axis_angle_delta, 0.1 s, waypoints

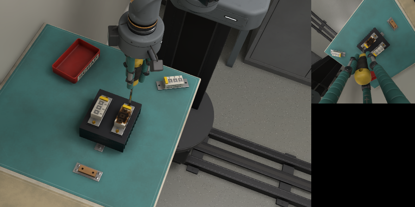R 480 -76 1042, -1 0 -100, 100 -5 -1, 28. Base. Camera 1113 77 1915, -55 -7 -83, -33 93 14

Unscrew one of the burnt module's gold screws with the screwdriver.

position: -0.1 0.1 0.0; rotation: -0.02 -0.01 -1.00 26.5; gripper: 2.0
base: 0.0 0.1 0.0
